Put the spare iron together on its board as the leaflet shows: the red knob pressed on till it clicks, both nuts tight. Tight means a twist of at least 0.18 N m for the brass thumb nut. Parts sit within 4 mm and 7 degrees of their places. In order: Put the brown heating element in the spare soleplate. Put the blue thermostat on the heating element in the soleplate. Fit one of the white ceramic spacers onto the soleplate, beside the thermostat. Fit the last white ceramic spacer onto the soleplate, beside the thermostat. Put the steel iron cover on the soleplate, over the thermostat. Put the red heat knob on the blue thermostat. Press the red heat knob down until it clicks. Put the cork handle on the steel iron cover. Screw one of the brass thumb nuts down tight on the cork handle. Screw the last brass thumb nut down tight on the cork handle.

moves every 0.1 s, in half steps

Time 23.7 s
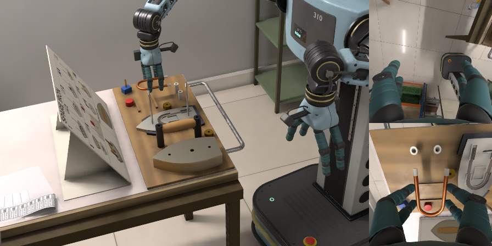C537 R460739630499600499525499403056t519465631i519538631m481537631r481464631e503666692 L559695479500600500456500590112t519566631i519434631m481434631r481566631e632661491

R600404438502496499500
R595412418502494499500
R569422398501494498500
R545440388501494498500
R525482393
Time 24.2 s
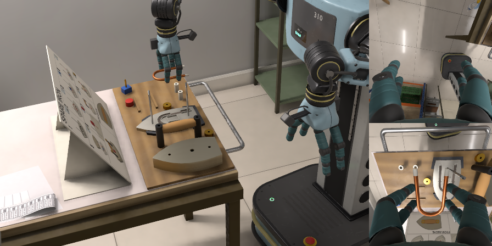C537 R474724617499600500527500404056t519465631i519538631m481537631r481464631e502659686 L559695479500600500456500590112t519566631i519434631m481434631r481566631e632661491

R513528406
R507578434e478518428
R503606457498498499500
R504608478
R502590492
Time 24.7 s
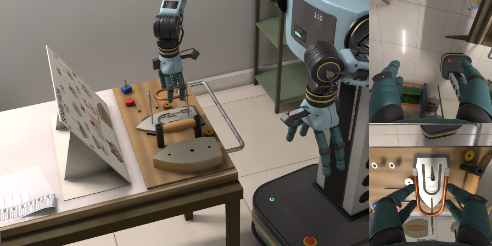C537 R476735601500600501529501404056t519465631i519538631m481537631r481464631e498662673 L559695479500600500456500590112t519566631i519434631m481434631r481566631e632661491

R502560499
hold
hold
hold
hold
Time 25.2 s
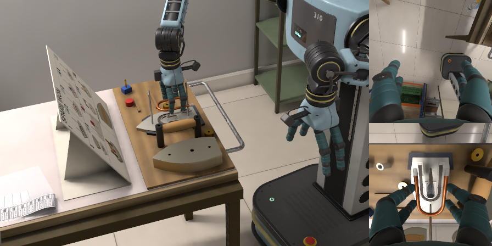C537 R476742601500600500529500404056t519465631i519538631m481537631r481464631e497665671 L559695479500600500456500590112t519566631i519434631m481434631r481566631e632661491

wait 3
R501508502
R501520502
R501532502
R499540502
R499538502
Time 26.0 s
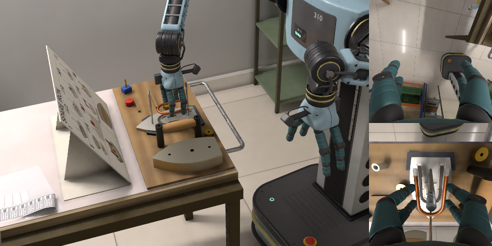C537 R476746601500600500529500404056t519465631i519538631m481537631r481464631e497666671 L559695479500600500456500590112t519566631i519434631m481434631r481566631e632661491

R501532502
R501526502
R501520502
R501518502
R501516502t500509499i500486498m500487498r500513498
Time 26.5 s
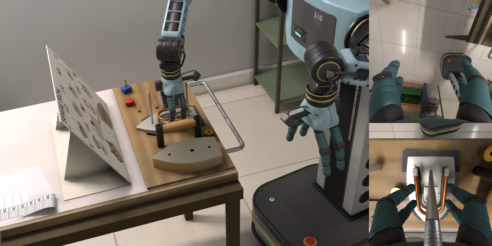C537 R476752601500600500529500404056t519465631i519538631m481537631r481464631e497669670 L559695479500600500456500590112t519566631i519434631m481434631r481566631e632661491

Rt500503500i500495500m500496500r500504500
Rt500499500i500501500m500501500r500499500
Rt500497500i500503500m500503500r500497500
Rt500496500i500504500m500504500r500496500
Rm500503500
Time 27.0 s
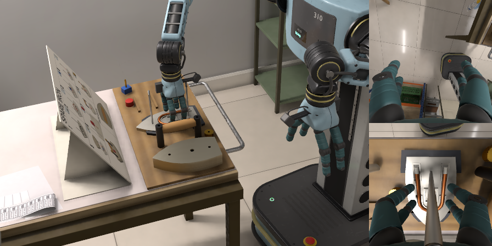C537 R476753601500600500529500404061t519463631i519540631m481539631r481462631e496669670 L559695479500600500456500590112t519566631i519434631m481434631r481566631e632661491

Rt500497500i500501500m500501500
hold
Rr500499500
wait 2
R501480502
R499460504
R490442514
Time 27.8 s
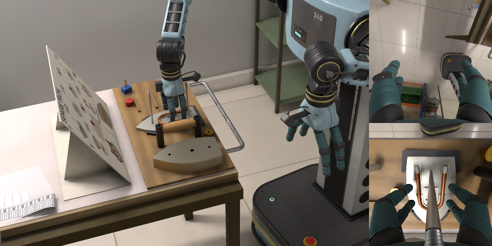C537 R476751601500600500529500404066t519459631i519542631m481541631r481459631e497669670 L559695479500600500456500590112t519566631i519434631m481434631r481566631e632661491

R477436531500498500500t500506500i500495500m500494500r500506500
R453444558500492500500t500512500i500489500m500488500r500512500
R430456583500486500500t500512500i500489500m500488500r500512500
R412468603500480500500t500511500i500488500m500488500r500511500e515496560
R403476615500474500500t500505500i500495500m500495500r500505500e515500558
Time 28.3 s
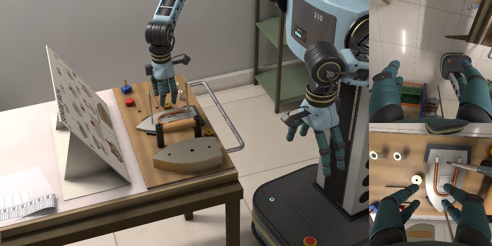C537 R469742609500600500533500406046t519471631i519532631m481531631r481470631e499666679 L559695479500600500456500590112t519566631i519434631m481434631r481566631e632661491

R399482620502472501500t500504500i500494500m500495500r500505500
R399488622502470501500t500503500i500495499m500495499r500505499
R398494624502470501500t500506498i500489497m500490497r500510497
R399502622502472501500t500500501i500498500m500499500r500501500
R402512617501474502500t500498501r500498501
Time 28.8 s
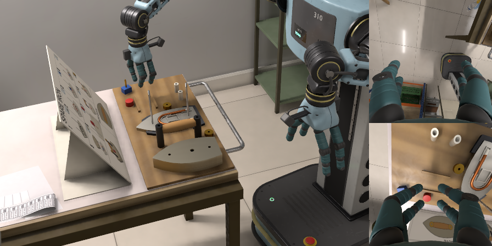C537 R448739634501600499552499414027t519478630i519521630m481521630r481479630e501668687 L559695479500600500456500590112t519566631i519434631m481434631r481566631e632661491

R411522607501480502500t500497501
R433534581501486502500
R454538556i500501500r500499500
R475532531
hold
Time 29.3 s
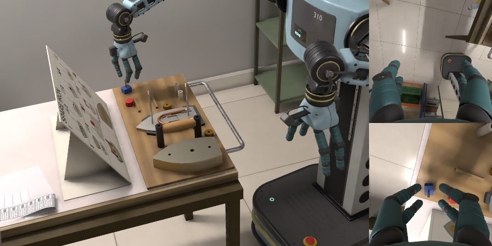C537 R436744648500600500559499420033t519475631i519524631m481524631r481476631e500672687 L559695479500600500456500590112t519566631i519434631m481434631r481566631e632661491

hold
hold
R502500501
hold
hold
R502514499
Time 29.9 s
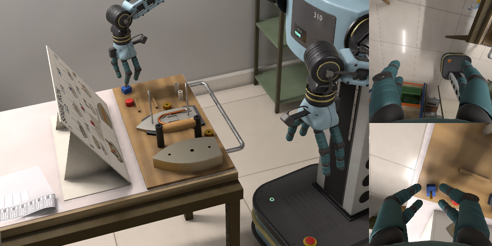C537 R435746649500600500559500420033t519475631i519524631m481524631r481476631e500673686 L559695479500600500456500590112t519566631i519434631m481434631r481566631e632661491

R502528499500502500500
R502544499
R502548501
R502544501
R502536501
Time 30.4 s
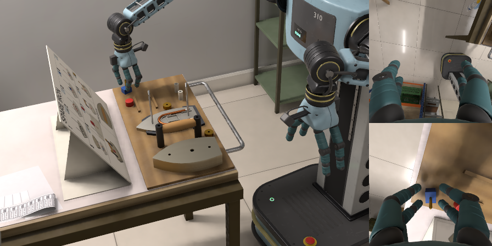C537 R435753649500600500559500419033t519475631i519524631m481524631r481476631e500676685 L559695479500600500456500590112t519566631i519434631m481434631r481566631e632661491

hold
hold
hold
Rt500506500i500494500m500494500r500506500
Rt500503499i500497499m500498499r500502499
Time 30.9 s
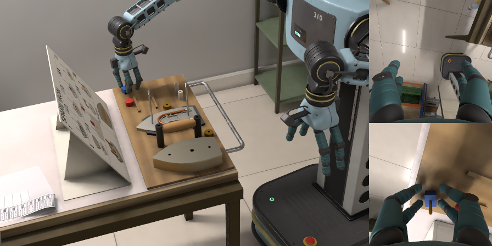C537 R435756649500600500559500419031t519476631i519523631m481523631r481477631e499677684 L559695479500600500456500590112t519566631i519434631m481434631r481566631e632661491

Rt500507498i500490497m500490497r500510497
Rt500505500i500495500m500495500r500505500
Rt500503501i500497501m500497501r500503501
Rt500503501i500498501m500503501r500497501
Rm500499500r500501500
